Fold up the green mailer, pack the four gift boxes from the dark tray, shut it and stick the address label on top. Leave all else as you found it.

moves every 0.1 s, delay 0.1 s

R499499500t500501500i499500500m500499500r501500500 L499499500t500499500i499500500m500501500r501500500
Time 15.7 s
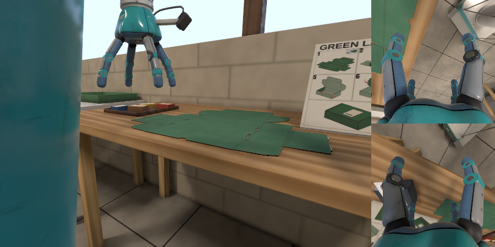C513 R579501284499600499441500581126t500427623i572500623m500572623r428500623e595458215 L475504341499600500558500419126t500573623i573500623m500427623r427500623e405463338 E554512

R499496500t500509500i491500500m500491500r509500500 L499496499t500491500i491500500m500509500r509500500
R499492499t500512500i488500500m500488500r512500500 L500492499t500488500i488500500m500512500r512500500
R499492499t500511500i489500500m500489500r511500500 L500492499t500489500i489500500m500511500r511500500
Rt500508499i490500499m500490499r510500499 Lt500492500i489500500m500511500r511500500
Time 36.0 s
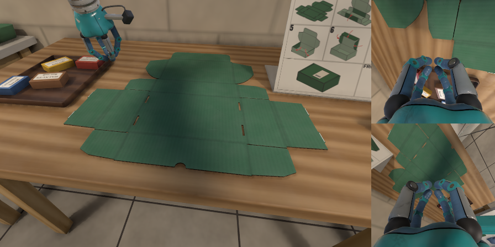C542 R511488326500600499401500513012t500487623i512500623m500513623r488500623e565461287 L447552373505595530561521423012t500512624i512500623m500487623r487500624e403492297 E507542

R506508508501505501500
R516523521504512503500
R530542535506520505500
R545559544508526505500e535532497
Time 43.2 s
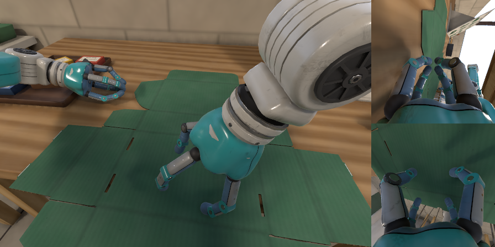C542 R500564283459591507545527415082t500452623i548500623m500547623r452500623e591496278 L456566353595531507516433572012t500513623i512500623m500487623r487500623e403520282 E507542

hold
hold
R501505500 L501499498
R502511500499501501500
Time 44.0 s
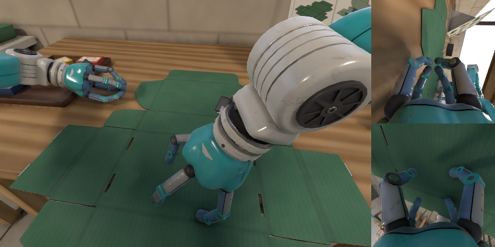C542 R498568283458590507551530420082t500452623i548500623m500547623r452500623e590499277 L456566352595531507517433572012t500513623i512500623m500487623r487500623e402520282 E507542

R500506494521500497500m500501501
R499506494521501497500 L503499500
R499506495521501498500 L518501497
R499506496520500498500m500503502 L535503495
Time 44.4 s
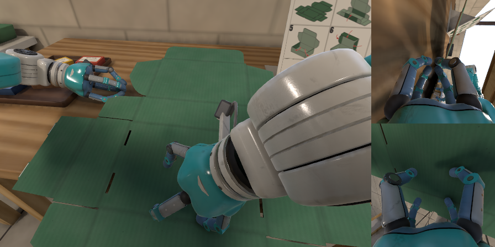C542 R498569281463587532554548431080t500452623i548500623m500546622r452500623e586505276 L457566352595531507517433572012t500513623i512500623m500487623r487500623e403521282 E507542

R500505498513500499500i499500501 L543504494
R500503501504501501500 L541504495
R501503504492501503500m500504501 L530502495
R501502507484500504500 L519500496
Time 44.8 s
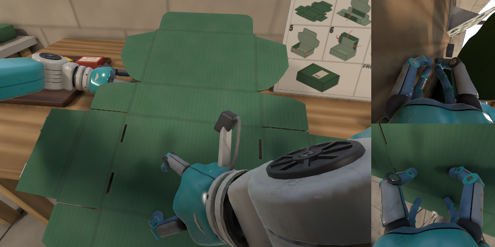C542 R498569280466581548555559441080t500452623i548500623m500546623r452500623e583510274 L473568350595531507516433572012t500513623i512500623m500487623r487500623e408525280 E507542

R501502508480500504500 L513500498
R501503508479500504500m500505501 L512499498
R502503507479500504500m500505500e509487503 L508498499
R501504506479500505500i502500502m500500499 L503498500
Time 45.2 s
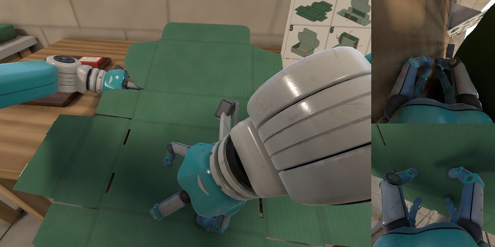C542 R499568281462589526553543427083t500452623i546500622m500549624r452500623e587502277 L480568348595531507516433572012t500513623i512500623m500487623r488500623e410526279 E507542

R500506506478500505500i504500502m500498499
R499508505479500505500i506500503 L503496500
R499507503486500505500i511500504 L513488497501501498500e497500500
Ri517500504 L523480492501503495500
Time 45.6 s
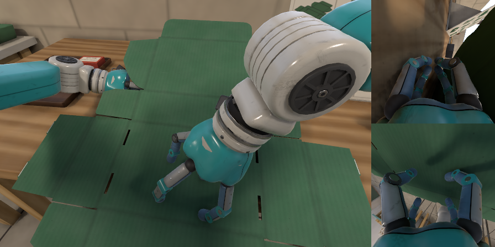C542 R499568284459591500550523417083t500452623i536500620m500548623r452500623e589496279 L481568348595530507516432572012t500513623i512500623m500487623r488500623e411526279 E507542

Ri521500504 L524477485500508497500
R499508500i525500504 L519478480500512500500
Ri529500503 L512481476500514503500
Ri532500503 L507485472500515505500
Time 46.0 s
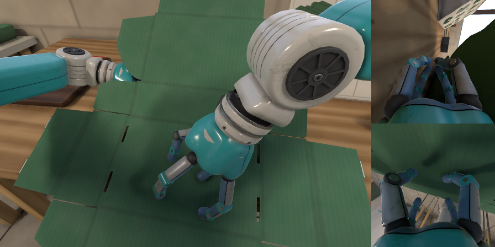C542 R499567284457590497550520416083t500452623i533500620m500548623r452500623e590495279 L490559342597525496521431569012t500513623i512500623m500487623r487500623e410526280 E507542

Ri535500502 L502489468501515506500
Ri537500501 L498493470501513506500
Ri538500500 L498498492500503503500
Ri538500498 L500503518500492499500
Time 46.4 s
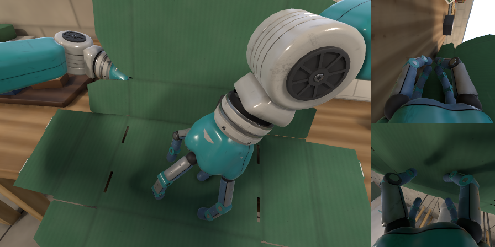C542 R499567283457590497550521416083t500452623i535500622m500548623r452500623e589495279 L491555329592532476540432562012t500513623i512500623m500487623r488500623e406524280 E507542

R501510502498499501500i539500497 L499506531499487497500
Ri540500496 L495507532499486497500
R501509502i541500495 L486512529500486499500
Ri541500495 L477518525500487501500
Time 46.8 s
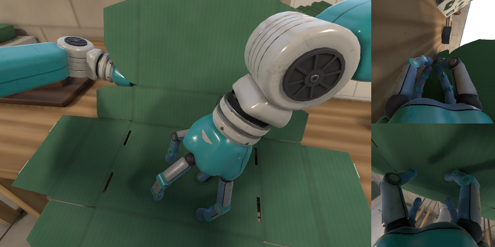C542 R498567283457590496550520416083t500452623i538500622m500548623r452500623e589495279 L490557339595528489527432568012t500513623i512500623m500487623r487500623e410525281 E507542

Ri541500494 L471521523500488502500
Ri540500493 L472519521500490502500
L483511513500494501500
L494504504
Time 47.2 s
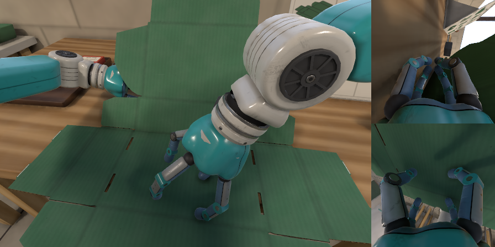C542 R498567284456590495550520416083t500452623i545500622m500548623r452500623e589495279 L480566350596529505517432572012t500513623i512500623m500487623r487500623e412524282 E507542

hold
hold
R505499502501504501500t500505500i513500500m500496500r504500500
R505492502503510503500t500513500i492500502m500488500r512500500
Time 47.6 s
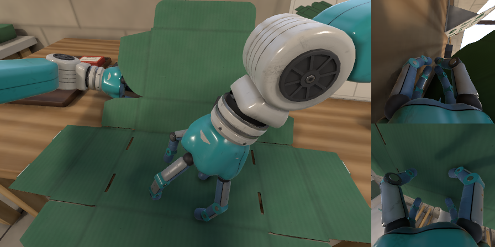C542 R498567283456590495550521416083t500452623i546500622m500548623r452500623e589496279 L478567351596529507515432572012t500513623i512500623m500487623r487500623e412524282 E507542

R503493502505515505500i488500501m500488500r512500500
R500496501507519506500t500512500i488500500m500488500r512500500
R499499502509522506500t500512500i489500499m500488500r512500500
R499500503510523507500t500511500i488500500m500488500r512500500
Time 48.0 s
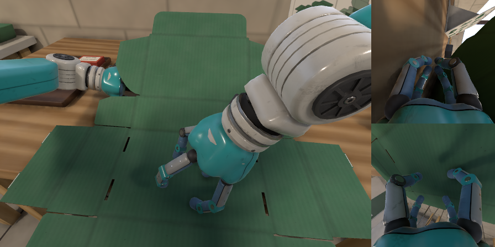C542 R499565285452587512531530410059t500465623i543500624m500537623r463500623e594500275 L478567351595529507515432572012t500513623i512500623m500487623r487500623e412524282 E507542

R499500503510523507500t500512500i488500500m500488500r513500500
R499500503510522506500t500512500i488500500m500488500r513500500
R499500503510522506500t500511500i488500500m500488500r513500500
R499500503510523506500t500505500i488500500m500494500r506500500
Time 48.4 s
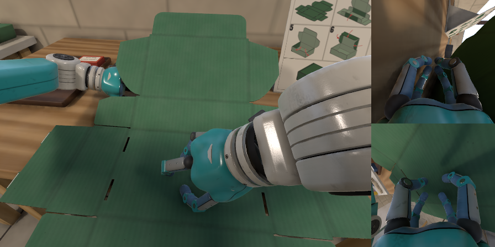C542 R499566287454579541496544410031t500479623i530500623m500524623r477500624e595516266 L478567351595529507515432572012t500513623i512500623m500487623r487500623e412524282 E507542

R499500503510523506500t500503500i487500500m500494500r505500499
R499500503510522506500t500504498i494500498m500493497r507500497
R499501504510522506500t500513493i485500491m500481490r520500489
R499501504510523506500t500501500i497500499m500497499r502500499
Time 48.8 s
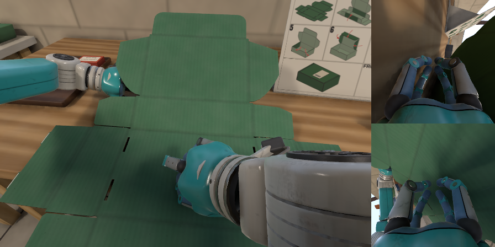C542 R499566290466567565463554425016t500486623i517500623m500515623r486500623e589530255 L478567351595529507515432572012t500513623i512500623m500487623r487500623e412524282 E507542

R498501503510522506500t500505497i488500495m500491495r509500495
R498500503509520505500t500505498i490500497m500492496r508500496
R499500502506513503500t500497501i505500502m500504502r496500502
Rt500494503i506500504m500507504r493500504
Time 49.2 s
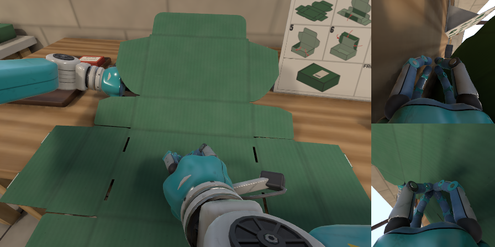C542 R499567292485555582437559449002t500492620i508500619m500507619r493500619e578539246 L478567351595529507515432572012t500513623i512500623m500487623r487500623e412524282 E507542

R500499499
hold
hold
hold
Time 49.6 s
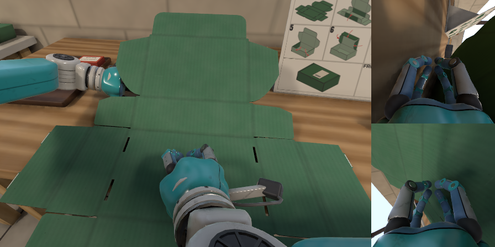C542 R499567292488553584435560453014t500486623i514500623m500514623r487500623e577540244 L478567351595529507515432572012t500513623i512500623m500487623r487500623e412524282 E507542

R500505500
R500511500
R500514499
R499514499 L502497499
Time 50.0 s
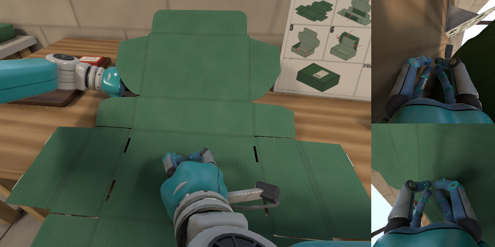C542 R499570292488552584435560454014t500486623i512500622m500514623r487500623e577540244 L478567351595529507515432572012t500513623i512500623m500487623r487500623e412524282 E507542

R500512499 L512491494500500498500
Ri506500503 L523486488500502497500
Ri508500504m500506503 L525482482501506498500
Ri509500504m500507503 L522480479501510499500e493499499
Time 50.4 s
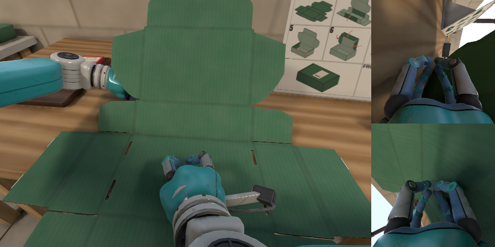C542 R498571292487552584435560453009t500486623i508500621m500509621r487500623e577541243 L485563347596526505515432571012t500513623i512500623m500487623r487500623e411526280 E507542

Ri510500504m500508503 L515481475500513502500
Ri511500504m500509503 L509483471500516504500
Ri512500505m500510504 L503488466501516506500
Ri513500505m500511504 L499493464501516507500
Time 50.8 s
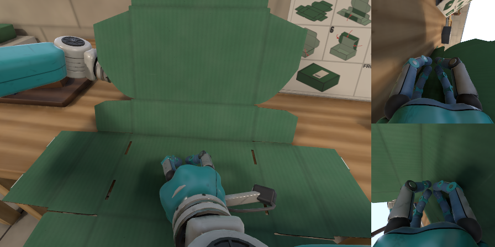C542 R498571292487552584435559453009t500486623i508500621m500509621r487500623e577541243 L490556335594529484532432566012t500513623i512500623m500487623r487500623e408525280 E507542

Ri514500505 L496500465502515509500
Ri515500505m500512504 L495507469503514510500
Ri516500505m500513504 L495511469504512511500
Ri517500505m500514504 L496511470505509512500
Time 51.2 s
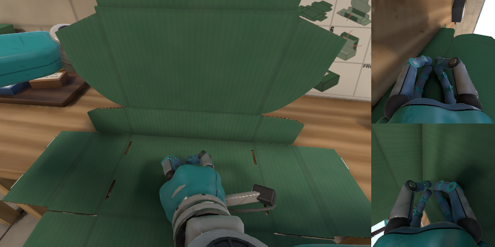C542 R498571292487552584435559453010t500486623i509500622m500509622r487500623e577541244 L488557320584542466554435554012t500513623i512500623m500488623r488500623e402523280 E507542

Ri518500505 L496512472505504513500
Ri519500506m500515505 L496511477504500511500
Ri520500506m500516505 L497507486502499506500m500494503
Ri521500506m500517505 Lm500492503
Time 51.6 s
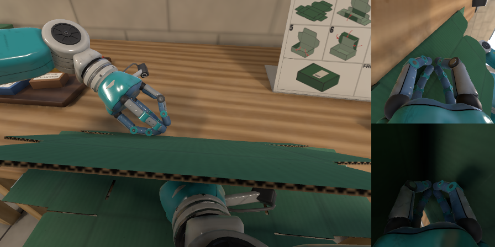C542 R498571292488552584435559453010t500486623i509500622m500510622r487500623e577541244 L487562309574558466567442546006t500513623i512500623m500494620r487500623e396521278 E507542

Ri521500506m500518505 Lm500489505
Ri522500506 Lm500487505
Ri523500506m500519505 L499500501499499499500m500486506
Ri524500506m500520505 L495497512497496495500m500484506
Ri524500506m500520506 L489494525496492490500m500484505
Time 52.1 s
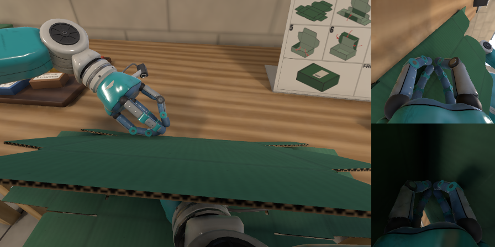C542 R498571292487552584435559453011t500486623i510500622m500511622r487500623e576541244 L486562310575557466566442547008t500513623i512500623m500492622r487500623e395521278 E507542

Ri525500506m500520506 L480498528496491489500m500488503
Ri525500506m500521506 L472504524497492492500
Ri525500505 L465507520498493494500m500495501
Ri526500505 L461507518498494494500m500498501
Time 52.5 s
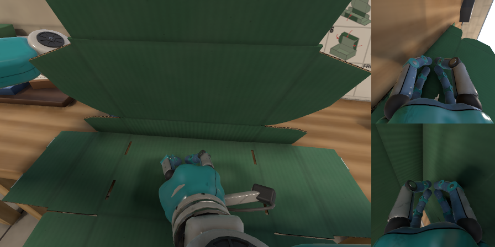C542 R498570292487552584434559453013t500486623i511500623m500512623r487500623e576541244 L477562321585545473552437557019t500513623i512500623m500481625r487500623e394523276 E507542

L460506516499495494500m500499500
Rm500520504 L460505511499496495500m500502500
Ri526500505 L467504490499495497500m500506498
L478502469500494499500m500507498e464503463
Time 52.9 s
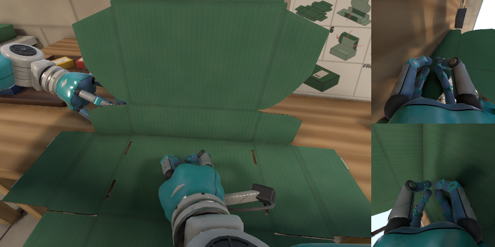C542 R498570292487552584434559453013t500486623i512500623m500513624r487500623e576541244 L460565326590538478543434562019t500513623i512500623m500480625r487500623e391523273 E507542

L495500458500491500500m500506498
Ri527500505 L512500457500489500500
L526500463500486500500
Ri527500506 L533500473500484500500r498500501
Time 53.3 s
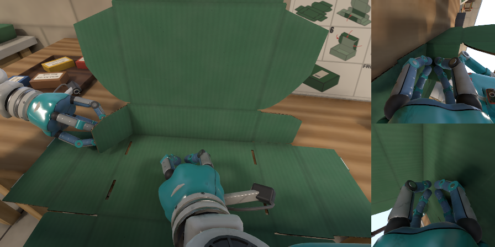C542 R498570293487552584434559453014t500486623i513500623m500514623r487500623e576541244 L460565309592538492533434568013t500513623i512500623m500487624r489500623e377525255 E507542

L536501484500484500500
R504511499 L531501492501487500500
L506497491505497502500r500500499
L480494487510507506500r501500500
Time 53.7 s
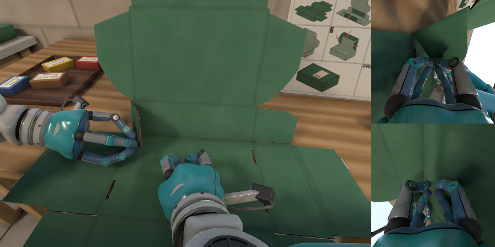C542 R498570292487552584434559453015t500486623i514500624m500515624r487500623e576541244 L473565303592538511519433572012t500513623i512500623m500487623r487500623e375529246 E507542

Rm500518503 L474494484518512507500
Rm500517503 L482496483525514507500
Ri525500504 L488497484528514507500
Rm500517504 L492497486529514508500
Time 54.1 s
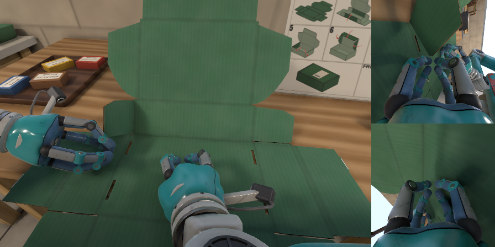C542 R498570293487552584434559453015t500486623i514500624m500515623r487500623e576541244 L463564296589545508537418544012t500513623i512500623m500487623r488500623e368524240 E507542

Ri524500504 L503498491528515509500
Rm500516504 L516499496527516510500
L525501499527516511500
L528501501527515512500
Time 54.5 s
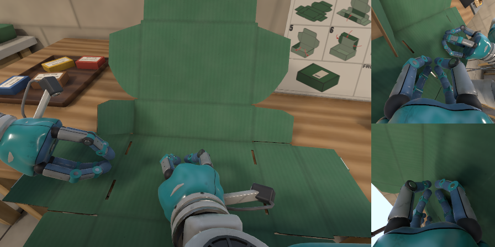C542 R498570293487552584434559453015t500486623i514500624m500514623r487500623e576541244 L466564292585553510553415497012t500513623i512500623m500487623r488500623e367522240 E507542

L530502504526515512500
L530504507524516513500
Rm500515505 L528507509522515513500
Ri524500504 L523511509518513511500
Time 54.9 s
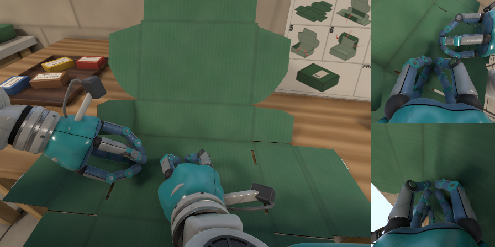C542 R498570293487552584434559453015t500486623i514500624m500515623r487500623e576541244 L479565294577563513561435454012t500513623i512500623m500487623r488500623e374526249 E507542

L513516505510507506500
Rm500514504 L504518502504502502500
L499513499r499500500
Rm500513503 Lm500495502r495500502
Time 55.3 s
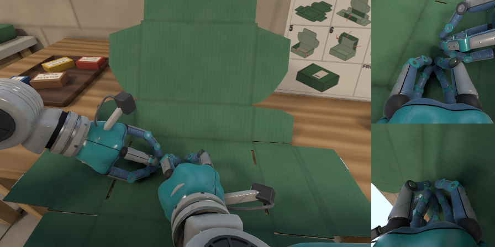C542 R498570293487552584434559453016t500486623i514500623m500515624r487500623e577541244 L484570296574566516560448439007t500513623i512500623m500492621r493500621e381530254 E507542

Ri523500505 L499510499m500494503r493500503
Rm500512503 Lm500493503r492500503
R504509499t500496500i528500503m500517502r495500500 Lm500492504r491500504
R505497499497500501500t500487500i537500500m500527500r487500500 L498511499m500491504r490500504
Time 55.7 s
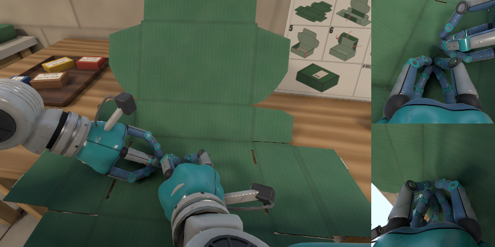C542 R498570293487552584435559453016t500486623i514500624m500515624r487500623e576541244 L484570296573566516560448439007t500513623i512500623m500492621r493500621e381530254 E507542

R505484499494498504500t500480500i548500496m500538497r479500500 L498512499m500490505r489500504
R505477499488494511500t500475500i551500491m500542493r474500500 Lm500489505r488500505
R505475498483490518500t500473500i546500488m500525496r471500500 L499512499498500501500m500488505r487500505
R507476495481490522500t500473500i539500486m500515499r471500500 Lm500487506r486500505
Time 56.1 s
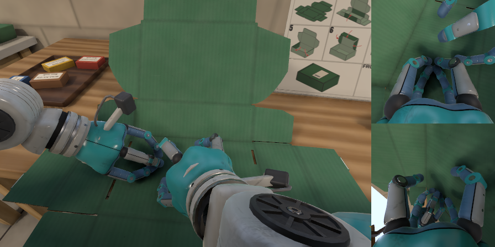C542 R499563291475561575432544442077t500463623i558500621m500553622r465500623e581539245 L484570296574566516560448439007t500513623i512500623m500492621r492500621e381530254 E507542

R508478493481492524500t500480500i511500499m500506502r477500500 Lm500486506r484500505
R510482490481495526500i492500505m500502502 Lm500485506r483500506
R512487488482497527500i485500507r494500499 Lm500484506r482500506
R514493485483500527500i486500506 Lm500483507r481500506
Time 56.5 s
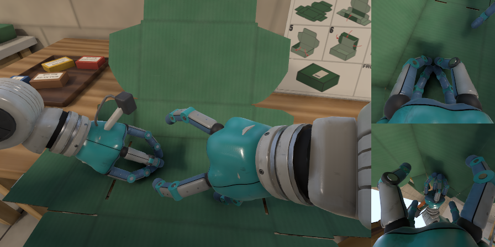C542 R502555287445564554430499429110t500439623i573500618m500563623r439500624e598534244 L484570296573566516560448439007t500513623i512500623m500492621r492500621e381530254 E507542

R515496484484503528500 Lm500482507r480500507
R515497481484504528500 Lm500481507r479500507
R515499479484505527500i498500501 Lm500480507r478500507
R513500476483506526500 Lm500479507r477500507
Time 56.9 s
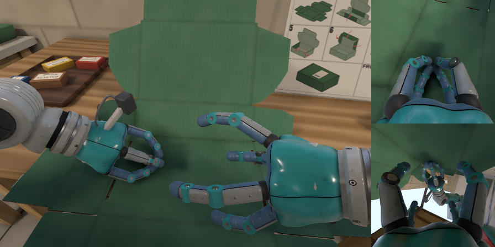C542 R508553278423547543437454437110t500439623i563500623m500562623r438500623e613531229 L484570296573566516560448439007t500513623i512500623m500492621r492500621e381530254 E507542

R512501472482508526500 Lm500478508
R509503466481509524500 Lm500477508r475500508
R506505460480510523500 Lm500476508r474500508
R503505455480511521500 Lm500475508r473500508
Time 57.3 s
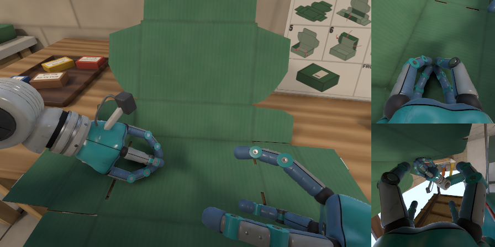C542 R512554264414528543455419463110t500439623i562500623m500562623r438500623e619530208 L484570296573566516560448439007t500513623i512500623m500492621r492500621e381530254 E507542

R502507453479512519500 Lm500474508
R503513459479515518500 Lm500473508r472500508
R504520469480518517500 Lm500472508r471500508
R506529485481522514500 Lm500471508r470500508
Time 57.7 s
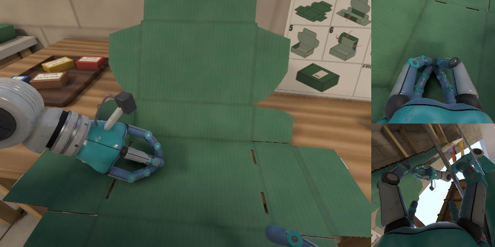C542 R513558246418518554477403499110t500439623i562500623m500562623r438500623e615529181 L484570296574566516560448439008t500513623i512500623m500492621r492500621e381530254 E507542

R507534501484524510500 Lm500470508r469500508
R506522519490516505500 Lr468500508
R505504531496505501500 Lm500469508r467500508
R504487531498497500500 Lm500468508r467500508
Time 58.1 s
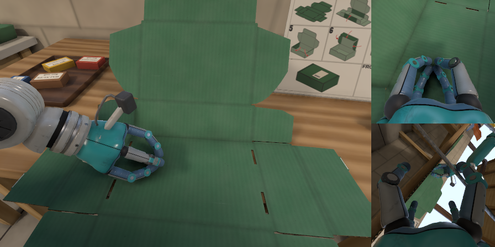C542 R516569249433521571493403521110t500439623i562500623m500562623r438500623e601531164 L485570296574566516560448439008t500513623i512500623m500491622r491500621e381530254 E507542

R503476523498492501500 Lr466500508
R503469516496487502500 Lm500467508r465500508
R503466513493483502500 Lm500466508
R501469517490481501500e540489562 Lm500466507r464500507
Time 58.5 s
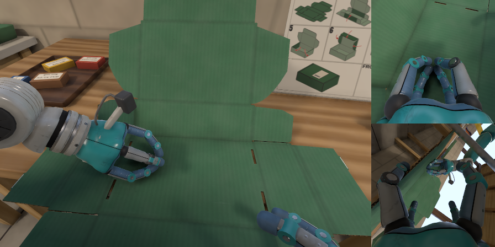C542 R517559257423523559491404525112t500437623i562500623m500562623r438500623e608533175 L485570296574565516559448439009t500513623i512500623m500490622r490500622e381530254 E507542

R499475521486480499500e534487574 L497514498m500466507r464500507
R496484523483484493500e513497563 Lm500466507r464500507
R492491525481490487500t500504501e492509552 Lm500466507r464500507
R490494524481494483500t500505501 Lm500465506r463500507
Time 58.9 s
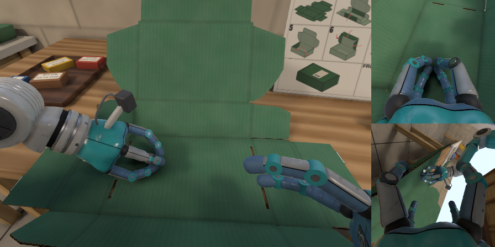C542 R516551264413538532478413543113t500435622i562500623m500562623r438500623e620529201 L485569296574565516559448439010t500513623i512500623m500489623r489500622e381530254 E507542

R489497524481497481500
R487502521484499479500t500506501
R485507517487501477500 Lm500465506r463500506
R484509515488503476500 Lr462500506
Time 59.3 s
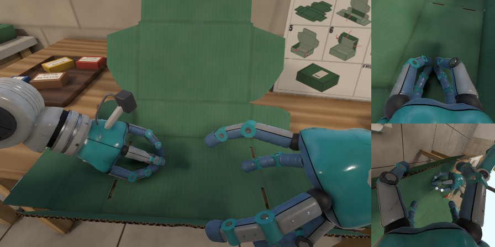C542 R512552272428568515454437562111t500437623i562500623m500562623r438500623e612533225 L485569296574565516559448439011t500513623i512500623m500488623r489500623e381530254 E507542

R484510514489503475500
R485511513491503475500t500504502
R485512511493504475500 Lm500465507
R485513509494504474500 Lr462500507
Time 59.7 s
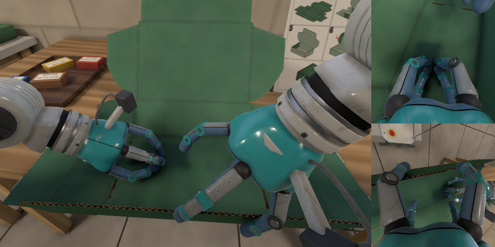C542 R507557277457590506440467573110t500438623i562500623m500562623r438500623e596533247 L485569296574565516559448439011t500513623i512500623m500488623r488500623e381530254 E507542

R486514507496503473500t500504501
R488517504497503475500e459483531 Lm500465506r461500506
R491519501498503479500i499500500e469479528 Lm500465506
R497520497499502488500t500501500e485485517
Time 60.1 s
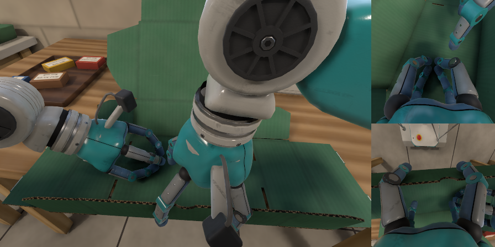C542 R503564278493600501437495577107t500441624i563500623m500562623r438500623e577527262 L485569297574565516559448439012t500513623i512500623m500487623r488500623e381530254 E507542

R501521494t500499499e498497503
R503521495t500498499
R503519498i496500501
R502514500t500498500
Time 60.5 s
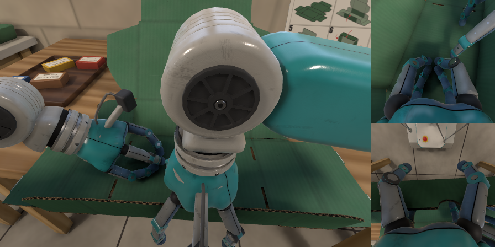C542 R503571276499600500437499578108t500440623i564500622m500562623r438500623e574524266 L485569297574565516559448439012t500513623i512500623m500487623r488500623e381530254 E507542

Ri496500501
Rt500498500
Rr501500501 Lr461500506
R502507503498501499500 L494514497
R502509503 L488504494499502500500
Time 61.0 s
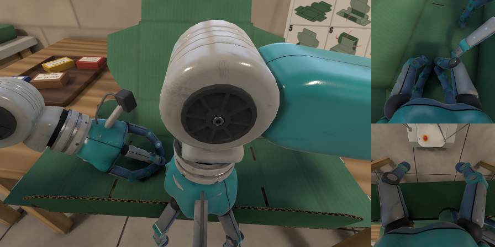C542 R503572275500600502437498578110t500438623i561500623m500562623r437500622e574525265 L485569297574565516559448439012t500513623i512500623m500487623r488500623e381530254 E507542

R502510502r501500501 L478493490501505498500
R502510502t500500499 L465489487504509495500m500474503r468500503
L458488486507512492500m500485501r479500501
Ri500500501r502500502 L457491490512513493500m500499500r490500500
